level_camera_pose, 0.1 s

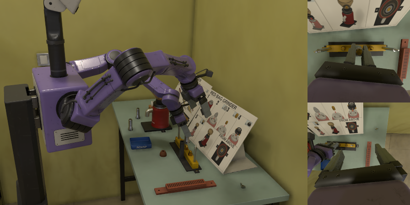R 198 481 1170, 39 90 20, 45 0 -89, 94. L 176 689 1362, 43 90 4, 7 1 -100, 21. Base. Camera 814, 1 36 93, 100 -1 0
R550620543539590520545500411094 L544672591543590504507501400021 B500500500

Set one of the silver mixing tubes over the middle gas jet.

L544676590542591502507500400000
